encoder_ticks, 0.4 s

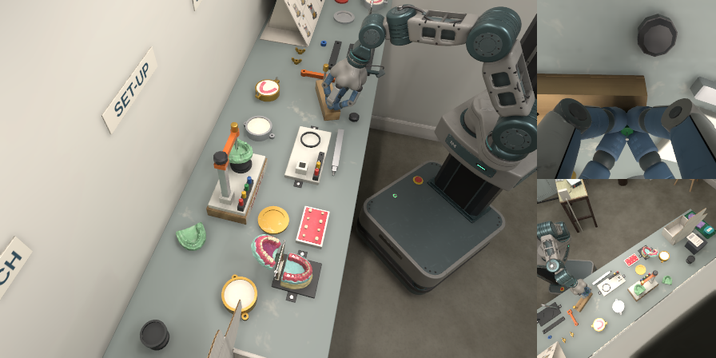R joints -44 112 31 83 -18 53 -71, 429 -316 60, 26 -13 -96, 92 33 20, 7, tips 0 -12 157, 13 0 157, 0 14 156, -13 0 157. Torso joints 521. Base. Camera 1119 330 947, -33 -48 -82, -82 57 0
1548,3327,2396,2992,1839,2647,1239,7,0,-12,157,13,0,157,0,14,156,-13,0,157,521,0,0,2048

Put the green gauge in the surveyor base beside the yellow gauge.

1568,3310,2362,2976,1815,2693,1265,0,0,-5,154,1,0,152,0,5,153,-3,0,152,521,0,0,2048
